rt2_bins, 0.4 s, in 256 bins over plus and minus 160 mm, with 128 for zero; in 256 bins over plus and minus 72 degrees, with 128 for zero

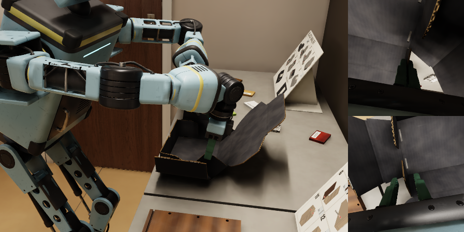R 559 -81 99, -18 -1 -98, -11 99 1, 34. L 527 158 70, 53 4 -85, -8 100 -1, 2. Base. Camera 762 -1033 669, -28 86 -43, 95 32 1

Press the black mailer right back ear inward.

0 125 128 111 128 128 128 255 128 128 128 128 128 128 255 128 128 128
